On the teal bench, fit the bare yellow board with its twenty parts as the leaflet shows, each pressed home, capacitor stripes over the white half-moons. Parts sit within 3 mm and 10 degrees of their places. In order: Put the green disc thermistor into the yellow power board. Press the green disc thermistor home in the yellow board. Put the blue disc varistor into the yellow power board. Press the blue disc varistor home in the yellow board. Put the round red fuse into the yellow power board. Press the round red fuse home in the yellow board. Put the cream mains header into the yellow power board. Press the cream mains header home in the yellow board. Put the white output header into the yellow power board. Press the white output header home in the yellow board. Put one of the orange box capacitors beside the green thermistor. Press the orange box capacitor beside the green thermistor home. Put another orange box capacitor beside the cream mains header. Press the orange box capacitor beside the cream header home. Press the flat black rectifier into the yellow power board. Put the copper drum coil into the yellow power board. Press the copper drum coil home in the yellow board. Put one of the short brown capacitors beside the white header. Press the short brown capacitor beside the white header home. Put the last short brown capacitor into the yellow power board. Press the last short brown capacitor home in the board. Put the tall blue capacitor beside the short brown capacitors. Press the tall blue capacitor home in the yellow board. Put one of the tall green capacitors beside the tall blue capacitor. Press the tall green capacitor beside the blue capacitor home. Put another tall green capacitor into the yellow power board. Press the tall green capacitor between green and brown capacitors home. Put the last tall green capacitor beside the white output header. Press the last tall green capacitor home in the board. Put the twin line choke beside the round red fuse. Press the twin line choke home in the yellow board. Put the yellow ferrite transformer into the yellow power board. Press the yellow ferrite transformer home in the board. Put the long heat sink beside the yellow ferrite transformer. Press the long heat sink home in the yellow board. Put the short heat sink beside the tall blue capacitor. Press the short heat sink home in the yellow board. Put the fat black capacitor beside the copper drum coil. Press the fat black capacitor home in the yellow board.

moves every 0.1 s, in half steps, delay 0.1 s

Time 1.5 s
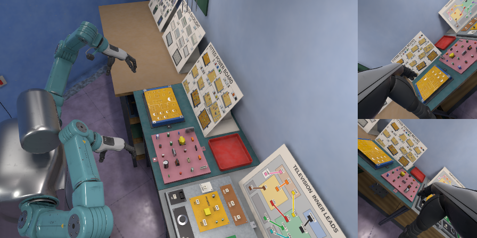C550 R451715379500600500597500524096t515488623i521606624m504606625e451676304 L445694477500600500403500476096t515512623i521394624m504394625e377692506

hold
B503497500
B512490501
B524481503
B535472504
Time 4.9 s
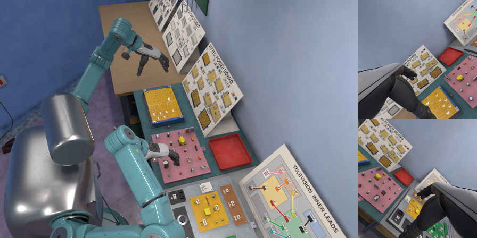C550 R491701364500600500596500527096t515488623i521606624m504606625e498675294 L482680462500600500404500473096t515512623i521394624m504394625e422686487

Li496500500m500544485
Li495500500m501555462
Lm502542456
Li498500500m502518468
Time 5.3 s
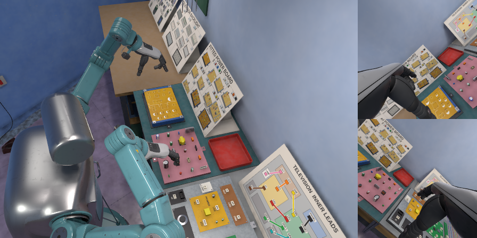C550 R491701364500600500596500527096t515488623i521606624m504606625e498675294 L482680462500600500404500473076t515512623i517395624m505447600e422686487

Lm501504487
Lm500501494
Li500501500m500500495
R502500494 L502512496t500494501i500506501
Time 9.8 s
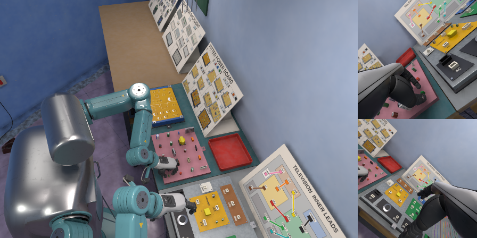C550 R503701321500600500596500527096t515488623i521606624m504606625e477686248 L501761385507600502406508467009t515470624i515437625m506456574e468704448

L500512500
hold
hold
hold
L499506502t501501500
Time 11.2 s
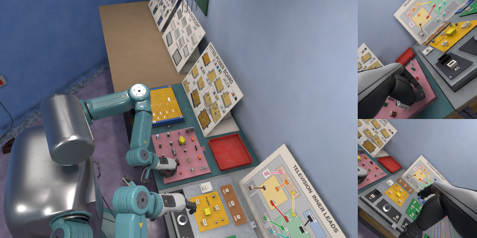C550 R503701321500600500596500527096t515488623i521606624m504606625e477686248 L500761385507600502406508467000t515463624i516444626m506456574e468705448

Lt500498499i500503499
Lt501494498i501507497m500500498
Lt501490496i502510495m500500497
L500500500t501488496m500500497
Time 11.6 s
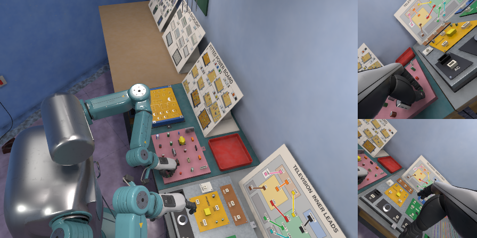C550 R503701321500600500596500527096t515488623i521606624m504606625e477686248 L501761385508600502406508467000t515463625i516448626m506456574e468705448

L500492500m500500497
L500482500t501490496m500500497
L500466500m500500497e498474499
L500458500
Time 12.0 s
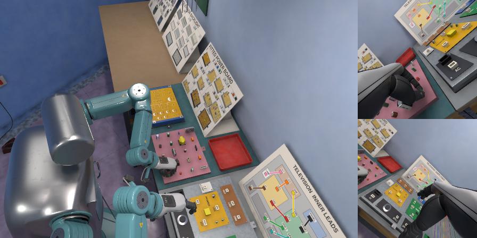C550 R503701321500600500596500527096t515488623i521606624m504606625e477686248 L501760385507600502406508467000t515461624i517446625m506456570e468705448

L500468500t502492498m500500497
hold
hold
Lm500500497
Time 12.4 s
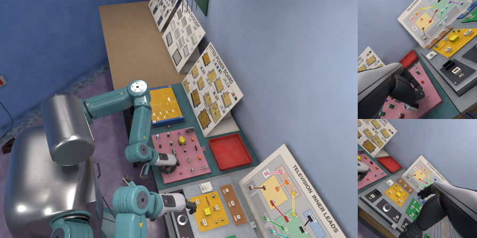C550 R503701321500600500596500527096t515488623i521606624m504606625e477686248 L500754385508600502406508467000t515461624i517446625m506456567e467700448

hold
L500492506
L498474521t501491497m500499498
L497466550500498500500
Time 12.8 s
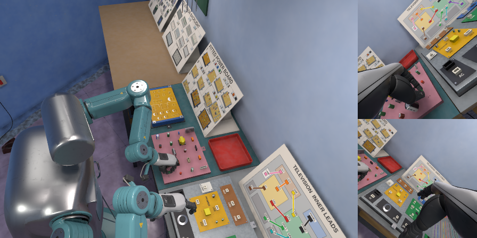C550 R503701321500600500596500527096t515488623i521606624m504606625e477686248 L500753386507600502406508467000t515461624i517446625m507456564e467700449

L496470589
L493480618e428490607
L491490633e408496614
L491496634e395506609
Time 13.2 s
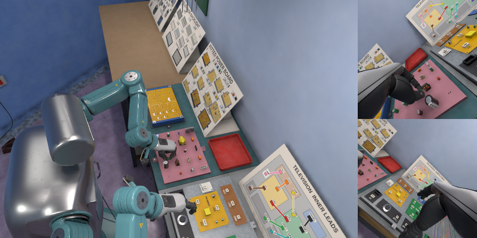C550 R503701321500600500596500527096t515488623i521606624m504606625e477686248 L499747402508600502406508466000t515461624i517446625m507455563e457697465

L492500635e388514595
L492500637e381518581
L492500637500498500500e378518567
L492500637e379520552
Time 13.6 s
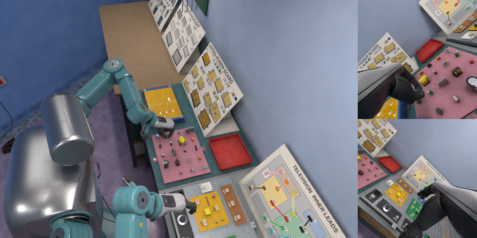C550 R503701321500600500596500527096t515488623i521606624m504606625e477686248 L497747431507600502406508467000t515461624i517446625m507455563e434700485

L492500637e385518538
L492500637
L492500637
L492500637503498499500
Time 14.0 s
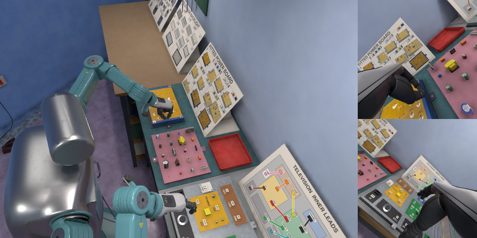C550 R503701321500600500596500527096t515488623i521606624m504606625e477686248 L495746460507600502406508466000t515461624i517446625m507455563e409704494

L492500637
L492500637500498500500
L492500637
L492500631
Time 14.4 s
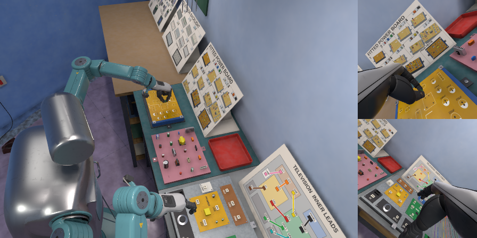C550 R503701321500600500596500527096t515488623i521606624m504606625e477686248 L493747489507600502407508465000t515461624i517446625m507455563e396706495

L492504620
L495510597
L497520566
L498520536
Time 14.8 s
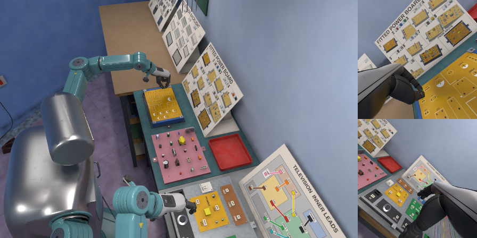C550 R503701321500600500596500527096t515488623i521606624m504606625e477686248 L491748514507600502407507465000t515461624i517446625m507455563e394707495

L498510514
Lt502491497i501509497
L500500500
hold
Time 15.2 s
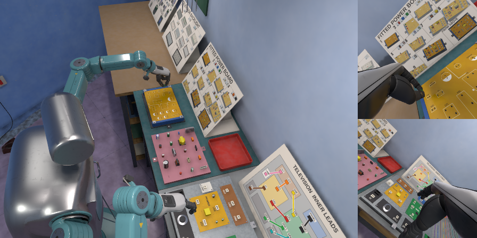C550 R503701321500600500596500527096t515488623i521606624m504606625e477686248 L491750519507600502407508465000t515461624i516446625m507455563e394708495

L500502500
L497512497
L493522495
L495524496
